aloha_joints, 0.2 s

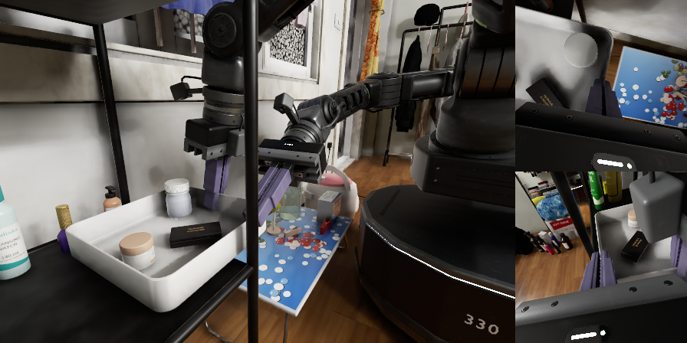R joints -34 107 66 52 106 -20 -18, 296 576 399, -9 88 -47, 99 10 0, 2. L joints 92 27 56 103 138 -44 -14, 412 550 382, 22 1 -98, 10 -100 1, 2. Torso joints 65. Camera 95 827 553, 59 -76 -28, -79 -62 0
[1.614, 0.470, 0.982, 1.801, 2.402, -0.760, -0.237, 0.02, -0.592, 1.876, 1.158, 0.908, 1.850, -0.347, -0.317, 0.02, 0.065]

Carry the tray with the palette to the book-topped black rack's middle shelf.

[1.614, 0.490, 0.968, 1.782, 2.382, -0.745, -0.249, 0.00, -0.644, 1.922, 1.207, 0.809, 1.872, -0.358, -0.387, 0.00, 0.065]
